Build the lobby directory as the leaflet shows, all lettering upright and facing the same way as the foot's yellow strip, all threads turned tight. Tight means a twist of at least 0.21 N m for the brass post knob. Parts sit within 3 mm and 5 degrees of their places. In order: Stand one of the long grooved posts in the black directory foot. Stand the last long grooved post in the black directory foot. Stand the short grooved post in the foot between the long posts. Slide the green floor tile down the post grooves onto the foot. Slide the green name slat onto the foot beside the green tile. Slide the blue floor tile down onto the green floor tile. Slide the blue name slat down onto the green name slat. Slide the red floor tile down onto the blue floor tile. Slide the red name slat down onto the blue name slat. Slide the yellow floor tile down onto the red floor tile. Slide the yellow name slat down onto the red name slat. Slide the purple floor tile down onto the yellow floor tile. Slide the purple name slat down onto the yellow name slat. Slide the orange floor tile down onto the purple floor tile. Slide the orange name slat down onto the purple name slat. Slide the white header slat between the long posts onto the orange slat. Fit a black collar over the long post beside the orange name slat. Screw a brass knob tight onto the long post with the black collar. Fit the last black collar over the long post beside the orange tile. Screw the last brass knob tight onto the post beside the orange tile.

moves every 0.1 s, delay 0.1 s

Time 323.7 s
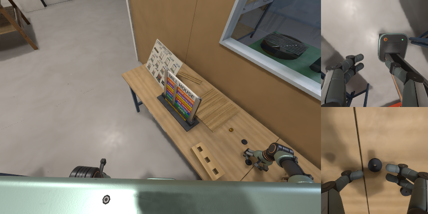C556 R645718290500600500442500582045t500468630i512530630m488531630e609612238 L437675260497600500600503494049t500534646i512468646m488468646e433605182

R498510500
hold
R499499499
hold
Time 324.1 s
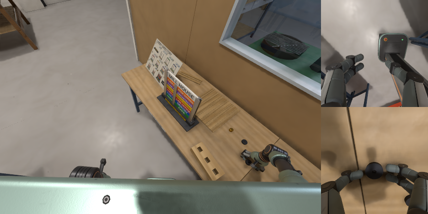C556 R644724290500600500442500582045t500468630i512530630m488531630e606614243 L437675259497600500600503494049t500534646i512468646m488468646e433605181

hold
R500500500
R499502499
hold
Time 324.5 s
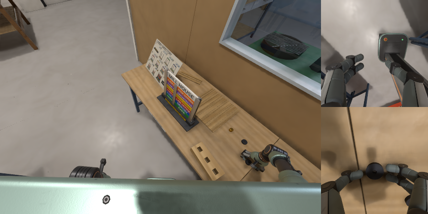C556 R644724290500600500442500582045t500468630i512530630m488531630e606614244 L437675260497600500600503494049t500534646i512468646m488468646e433605181

R499500500t500503500i500496500m500496500
R500500500m500496501
Rt500506500i500495501m500496501
Rt500505500i500496501m500495501
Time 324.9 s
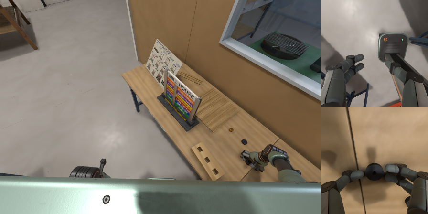C556 R644725290500600500442500582041t500469629i512528630m488528630e605614245 L437675260497600500600503494049t500534646i512468646m488468646e433605181

Ri500495500m500495500
Rt500503500i500495500m500495500
Rt500503500i500495500m500495500
Rt500498500i500501500m500495500
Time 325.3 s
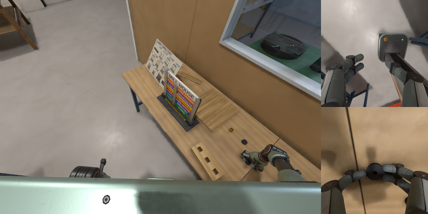C556 R644725290500600500442500582032t500474630i512524630m488523630e605614245 L437675260497600500600503494049t500534646i512468646m488468646e433605181

Rt500499500i500499500m500499500
Rt500502499i500498499m500499499
hold
Rt500505498i500496499m500498499
Rt500504499
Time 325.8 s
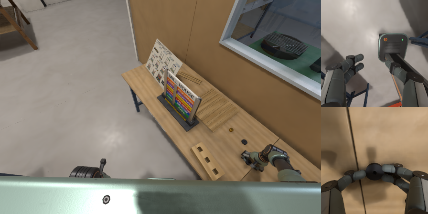C556 R645725290500600500442500582031t500474629i512522630m488522630e605614245 L437675260497600500600503494049t500534646i512468646m488468646e433605181

hold
hold
R500494500
R500487500
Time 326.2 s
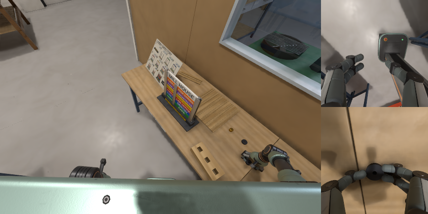C556 R644725290500600500442500582030t500475629i512522630m488522630e605614245 L437675260497600500600503494049t500534646i512468646m488468646e433605181

R499478500
R498470502501498500500
R494460510501491500500
R489454518500484500500
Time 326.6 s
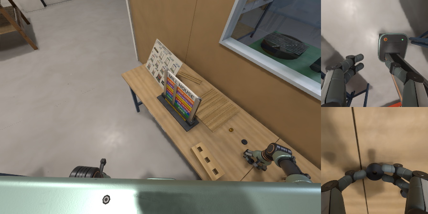C556 R644716291500600500441500581030t500475629i512522630m488522630e610611236 L437675260497600500600503494049t500534646i512468646m488468646e433605181

R486450524500480500500
R485449526499478501500
R486451525499478501500
R486450525500479501500
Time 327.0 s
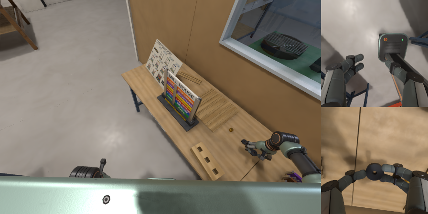C556 R639695300500600500421500561030t500475629i512522630m488522630e618604231 L437675260497600500600503494049t500534646i512468646m488468646e433605181

R486450525500479500500
R486451525500479500500
R486450525500478500500
R486450525500478501500
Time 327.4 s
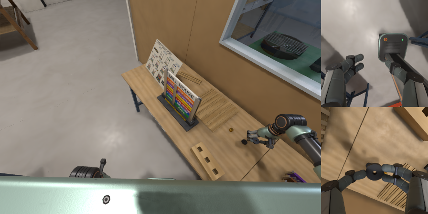C556 R633674311501600500405501532030t500475629i512522630m488522630e624597235 L437675260497600500600503494049t500534646i512468646m488468646e433605181

R486450525500479501500
R486451524500479500500
R486450524500479500500
R486451524500479500500
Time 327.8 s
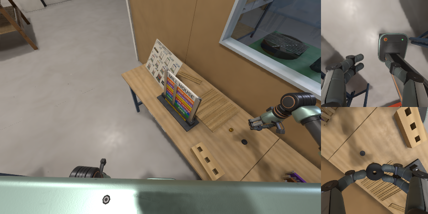C556 R628652322500600500400500500030t500475629i512522630m488522630e625594242 L437675260497600500600503494049t500534646i512468646m488468646e433605181

R487458521500482500500
R490466517500486500500
R494482509499492500500
hold
